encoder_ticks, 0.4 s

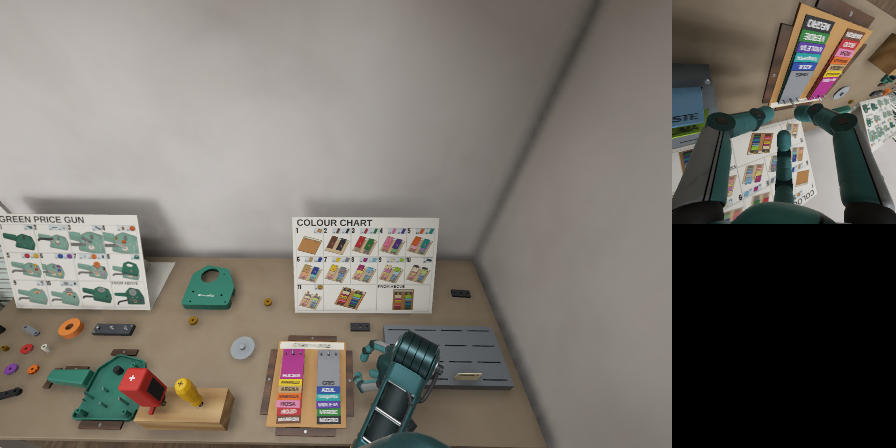R joints 87 7 112 -1 -109 -101, 185 -342 115, 61 1 -79, 75 30 59, 29, tips 0 -23 152, 20 11 153, -20 11 152. Torso joints 801. Base. Head -55 43. Camera 78 -68 841, 42 -60 -68, -82 -58 0
3039,2129,3325,2032,811,896,29,0,-23,152,20,11,153,-20,11,152,801,0,0,2048,1426,2537

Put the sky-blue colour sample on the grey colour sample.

3013,2195,3298,1859,982,476,29,0,-23,153,20,11,153,-19,11,152,801,0,0,2048,1427,2537
